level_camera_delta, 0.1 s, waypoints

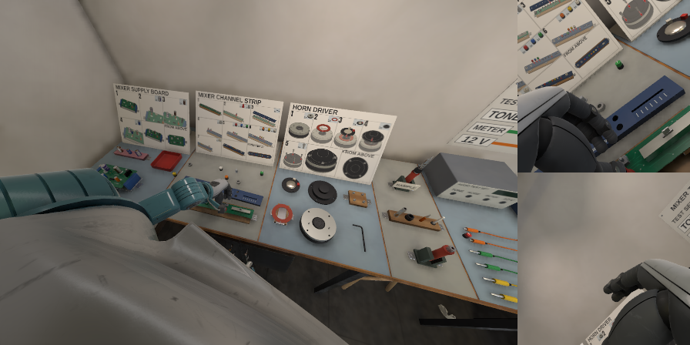R 478 193 83, -82 -10 57, 57 -2 82, 96, tips 15 -12 123, 21 106 124, 4 106 125. L -128 575 342, 9 100 -2, -25 0 -97, 20, tips 15 -29 124, 24 -64 125, 7 -64 125. Base. Head 35 50. Camera 642, 0 77 64, 100 0 0

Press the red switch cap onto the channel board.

R499500500 L498515500500500500501t500500500i500500500 B500500500 E504501
